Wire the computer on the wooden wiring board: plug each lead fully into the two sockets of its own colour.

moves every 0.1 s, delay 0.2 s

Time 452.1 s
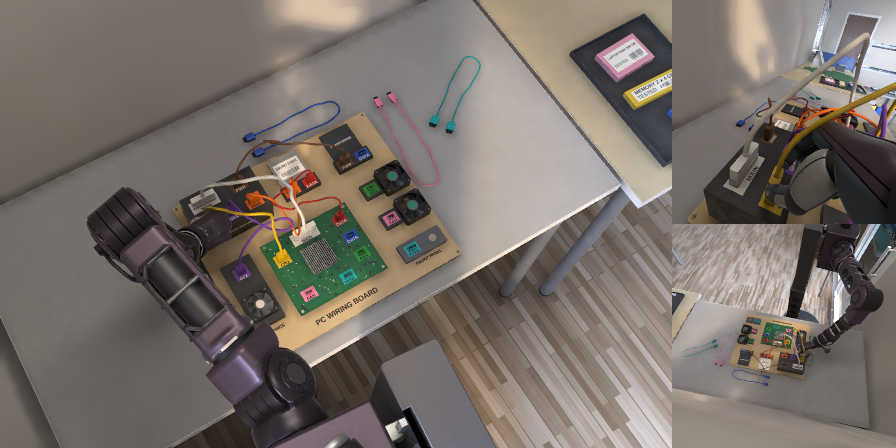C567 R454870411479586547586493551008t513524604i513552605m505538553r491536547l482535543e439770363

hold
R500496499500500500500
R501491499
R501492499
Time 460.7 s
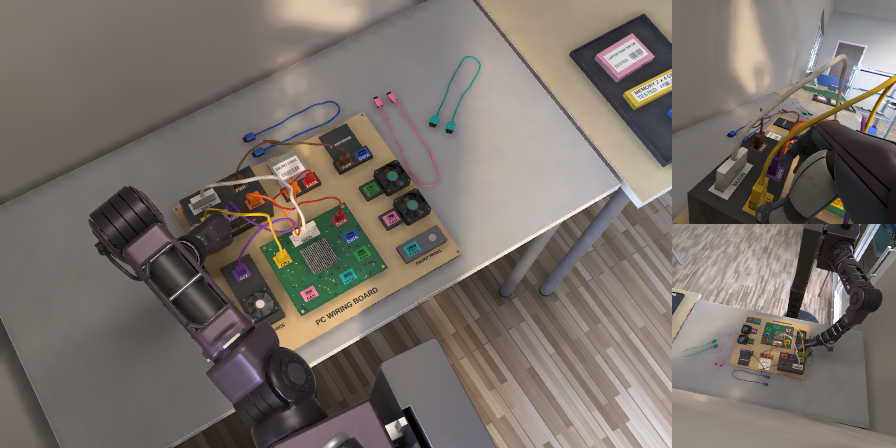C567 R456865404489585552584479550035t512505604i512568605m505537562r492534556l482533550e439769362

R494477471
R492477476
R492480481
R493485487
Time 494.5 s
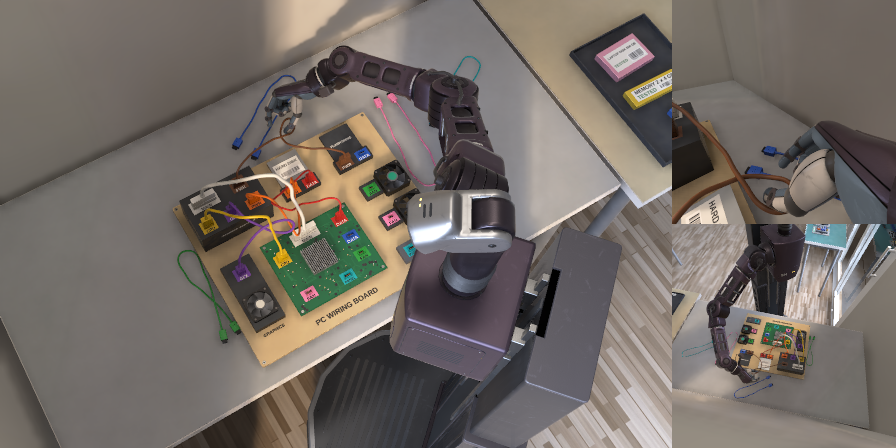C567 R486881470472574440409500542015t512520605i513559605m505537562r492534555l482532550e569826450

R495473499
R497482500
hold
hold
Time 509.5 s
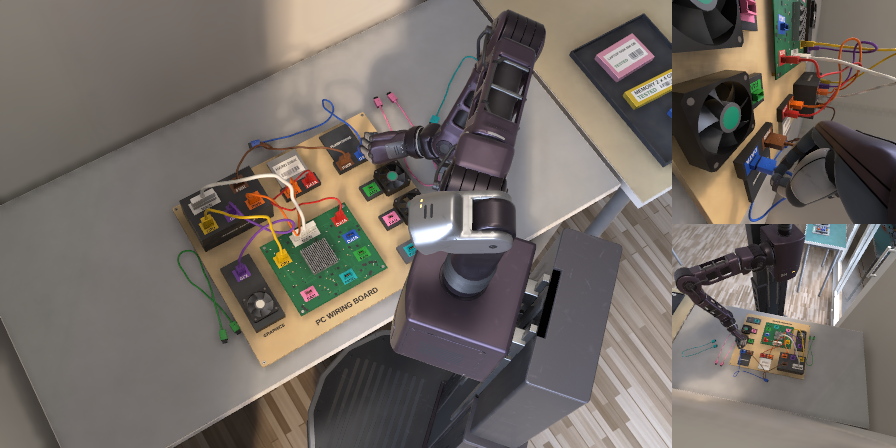C567 R534882459461565565414500448000t513536602i514544603m505536561r492534554l482533548e589789457

R500504500m500500502
R500506499i499506502m500500501r500500501
R500509498i499507502
R500510499i498509503
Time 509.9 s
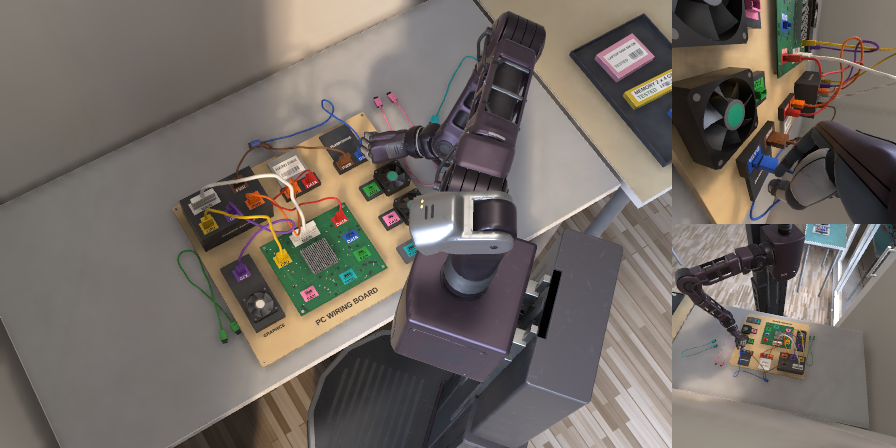C567 R535882460460564566414500448000t512529604i514545603m505536562r492534555l482533550e589790457

R500510499i498512504
Ri497515504
Ri497518505
R496503502i498509502
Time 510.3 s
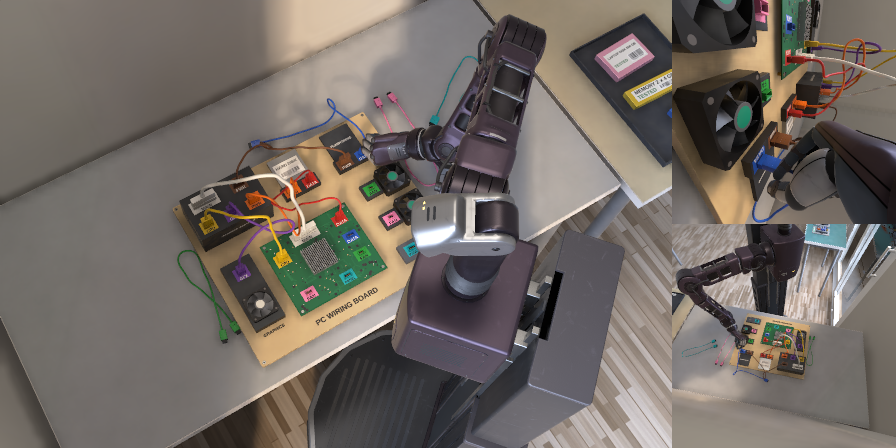C567 R536884460460564566414500448000t512528604i514542603m505536562r492533555l482533550e589791457

hold
Ri499506501
hold
hold
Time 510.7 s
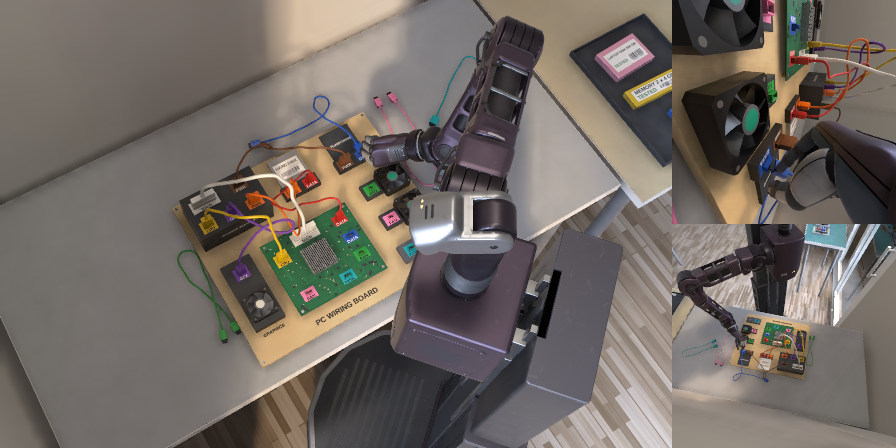C567 R535885460461565565414500448004t512528604i513553606m505536562r492533555l482533550e589792457

Ri500497499
Ri501495499
Ri501495499
hold
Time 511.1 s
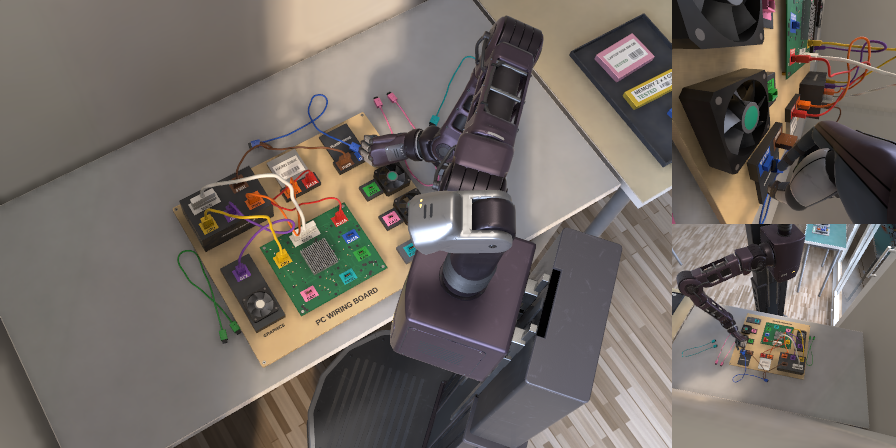C567 R535886460461565565414500448005t512528604i512555606m505536562r492533555l482533550e589792457

hold
R500498499
R501496498
R502493498
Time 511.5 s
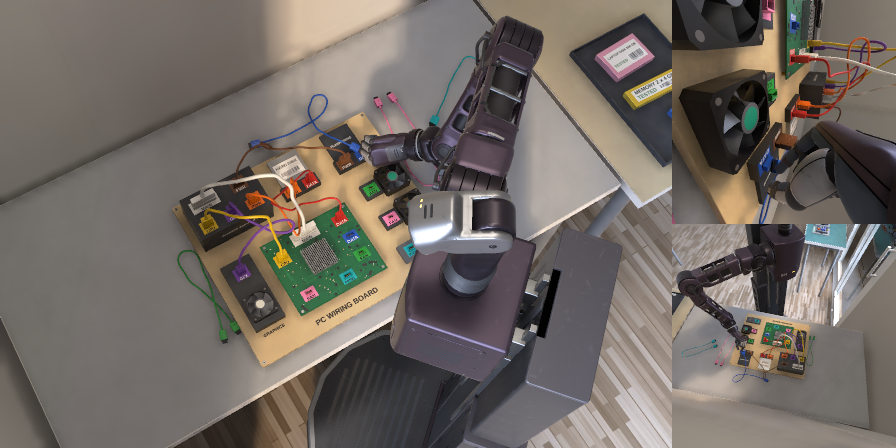C567 R535885460461565565414500448003t512528604i513551606m505536562r492533555l482533550e589792457

R501490498
R499491498
hold
hold
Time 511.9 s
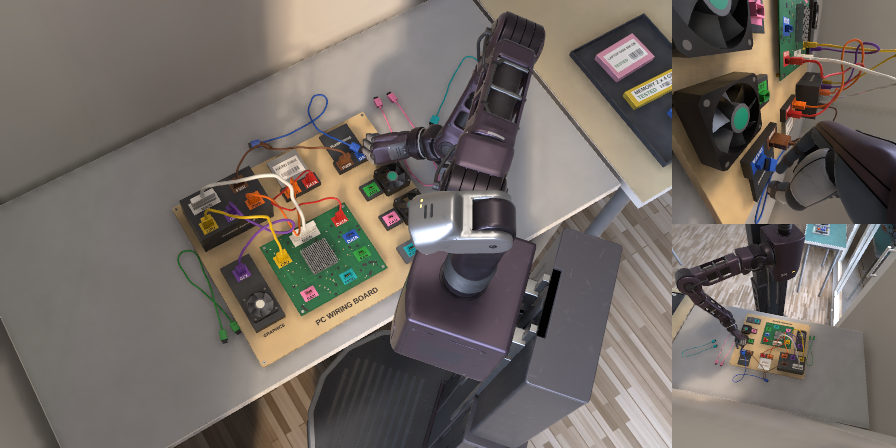C567 R536882459461565565414500448003t512528604i513551606m505536562r492533555l482533550e589790457

hold
R500485500499500499500t500493500i499507499
R501471502498499496500
R504462505495499488500
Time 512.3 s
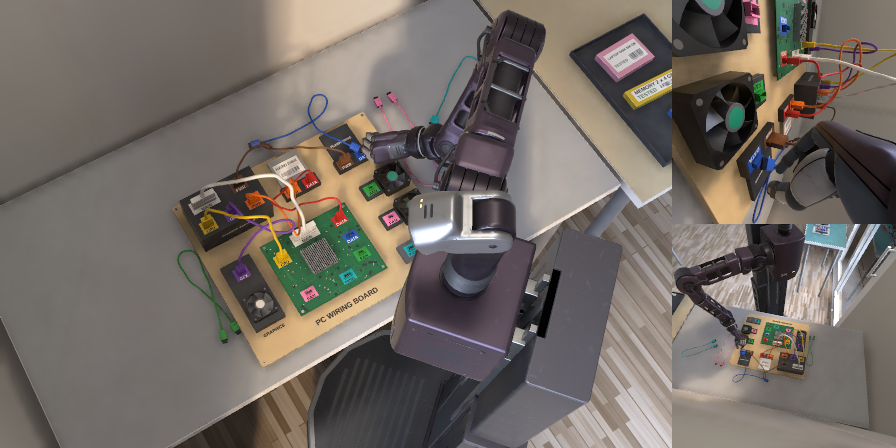C567 R536880460461565565414500448004t512527604i513552606m505536562r492533555l482533550e589786458

R506462507492498480500
R506472507489498476500
R503486505486498476500
R500495503485498478500e508491495
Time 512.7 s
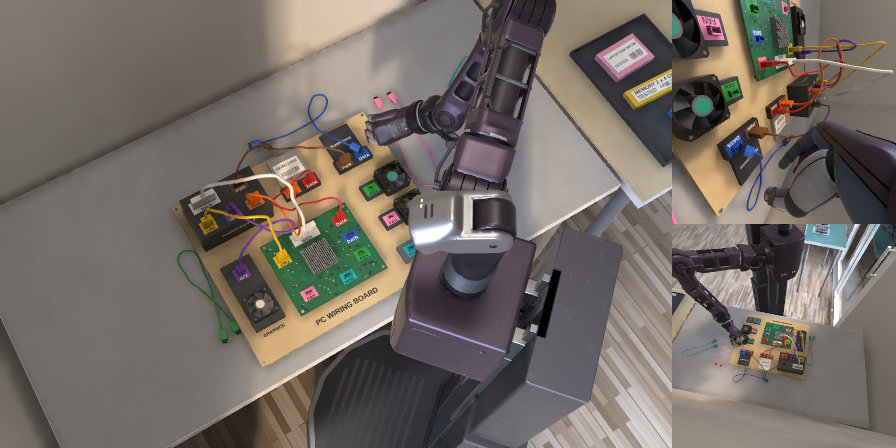C567 R538866462477579557418515445013t512521604i512558605m505536562r492533555l482533550e586763455

R498498503486497480500
R496499501486497481500
R491500499483496480500
R486500498480495480500
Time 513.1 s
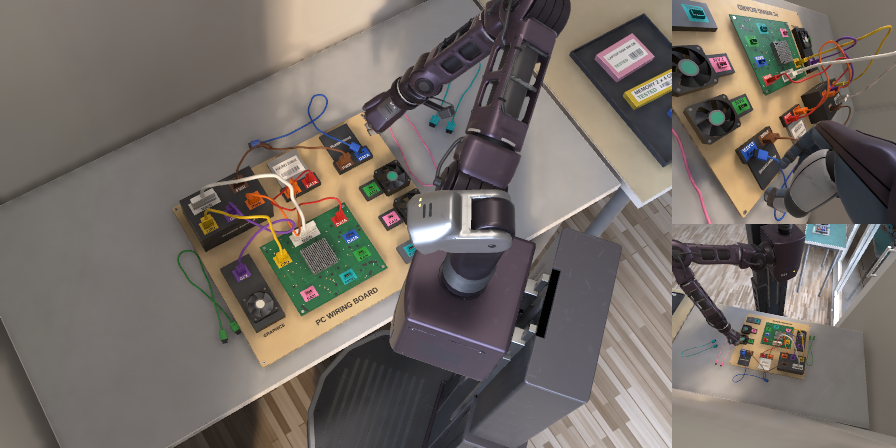C567 R539865463501592539426527438013t512521604i512558605m505536562r492533555l482533550e593765453

R480500499479495481500
R478502500479494482500
R476507502478493483500
R479515502480494486500
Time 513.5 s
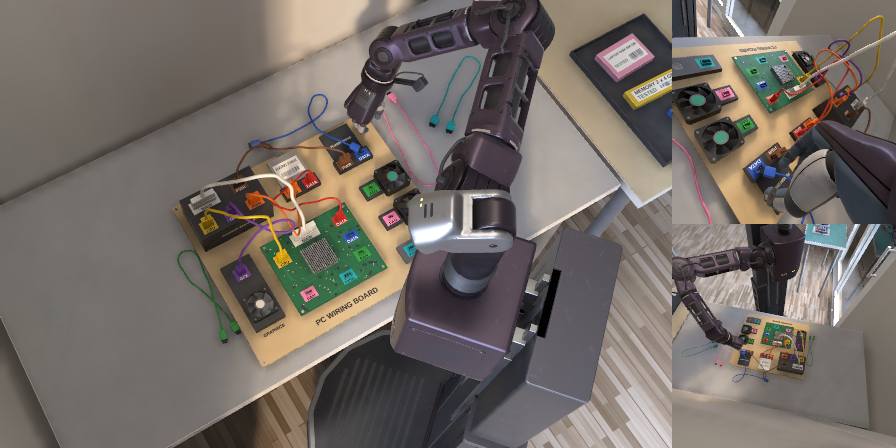C567 R532865463525596512438525426013t512521604i512558605m505536562r492533555l482533550e587784458

R485525500485495490500e462545500
R490531499490496494500e461522501
R493529501494497496500e465511500
R497527501e476510498
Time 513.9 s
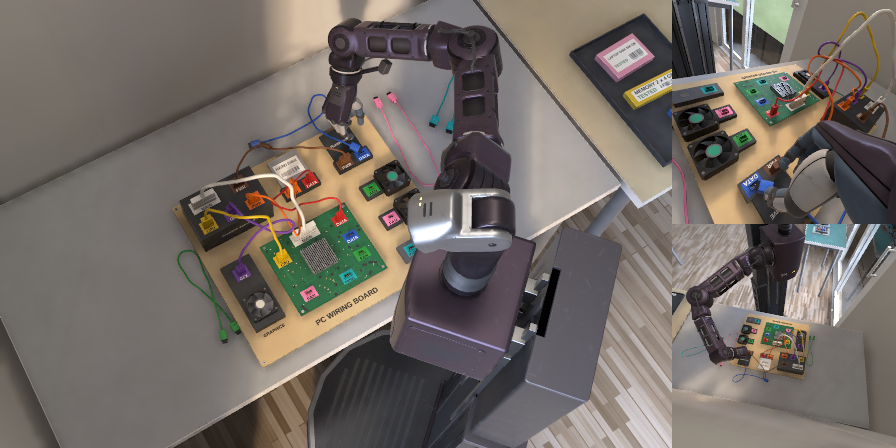C567 R526873463538592493446515417013t512521604i512558605m505536562r492533555l482533550e575802459

R500520500
R501510499
hold
hold
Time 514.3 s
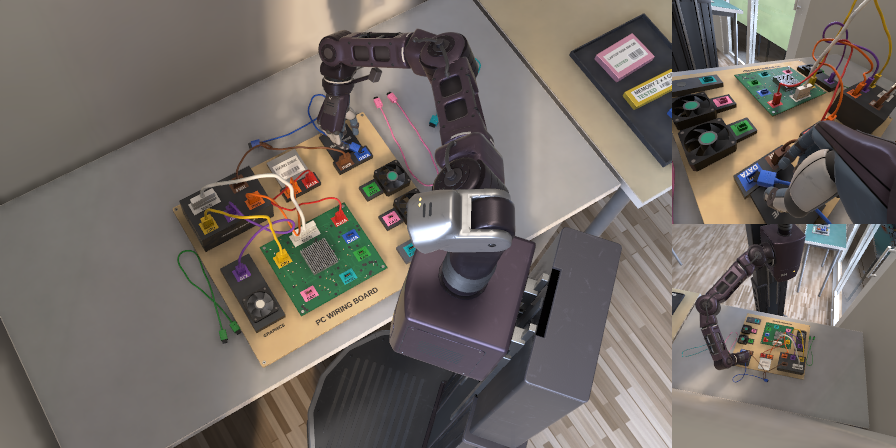C567 R524883463541591490448513415013t512521604i512558605m505536562r492533555l482533550e564807458

hold
hold
hold
R501505498
R501511497
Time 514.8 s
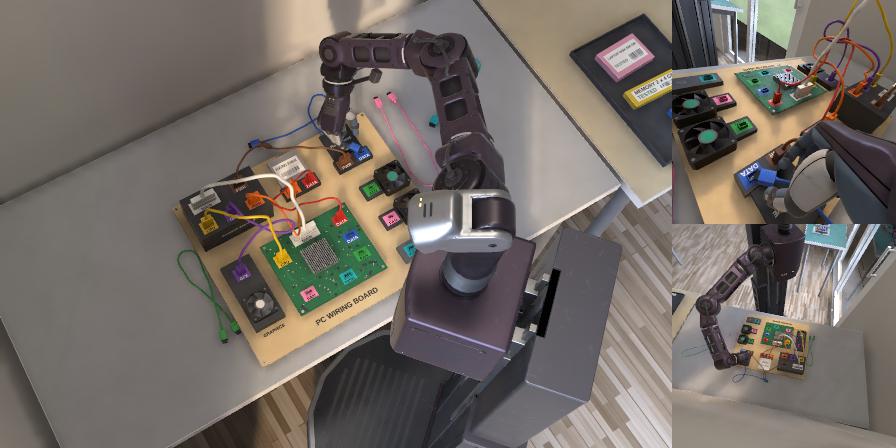C567 R525883463540591490448514415013t512521604i512558605m505536562r492533555l482533550e564807458

R501511496
R502507498
R504504500
R505501502
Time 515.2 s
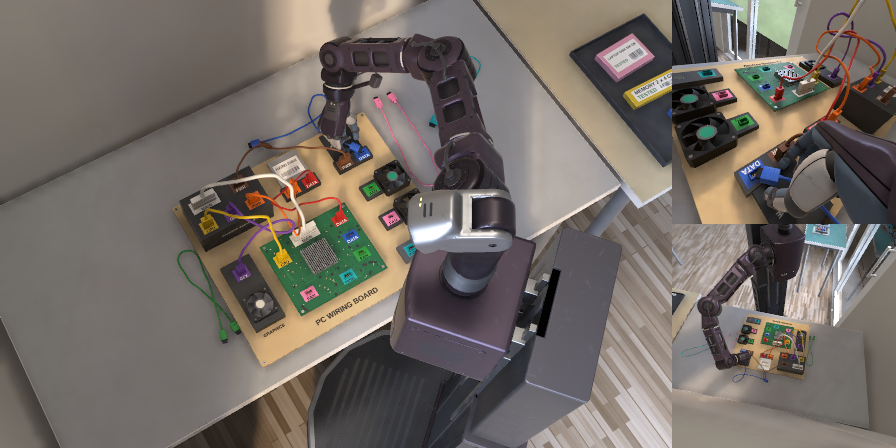C567 R525887462540591490448514415013t512521604i512558605m505536562r492533555l482533550e563809458

R504499502
hold
hold
hold
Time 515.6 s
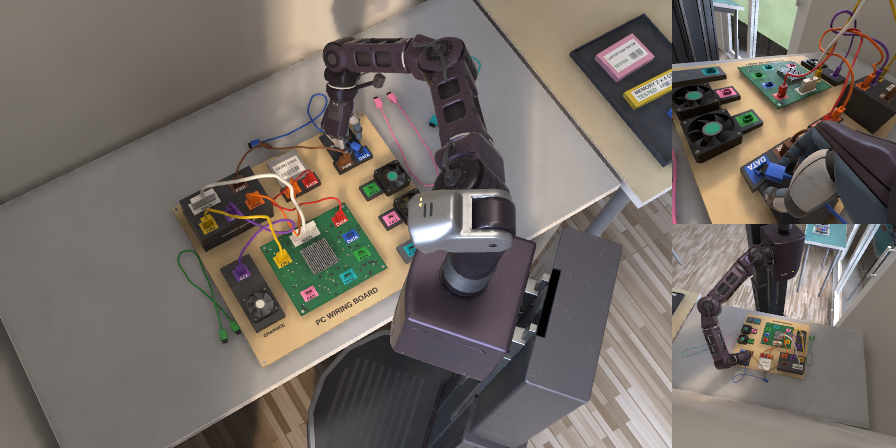C567 R527887463540591490448514415013t512521604i512558605m505536562r492533555l482533550e564809458

hold
R499500498t500504500i500497500
R498500497
Rt500504500i500497500
Rt500503500i500496500
Rt500503500
